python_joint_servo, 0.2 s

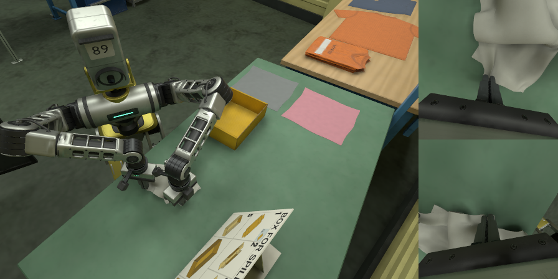R joints 126 11 -115 104 -57 69 -70, 366 -1 834, 0 0 -100, -52 -85 0, 2. L joints 123 21 -125 88 -57 72 80, 478 106 834, 0 -1 -100, -48 88 -1, 2. Torso joints 218. Base. Camera 868 27 1622, -59 27 -76, 40 92 2
right.servo_j([2.195, 0.197, -2.006, 1.809, -1.002, 1.200, -1.228])
right.gripper.move(0.002)
left.servo_j([2.152, 0.373, -2.185, 1.537, -0.991, 1.259, 1.404])
left.gripper.move(0.002)
torso.move(0.218)
base.move(0.000, 0.000, 0.000)

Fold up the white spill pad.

right.servo_j([2.191, 0.193, -2.010, 1.807, -1.004, 1.199, -1.227])
left.servo_j([2.147, 0.372, -2.189, 1.538, -0.994, 1.255, 1.404])
left.gripper.move(0.004)
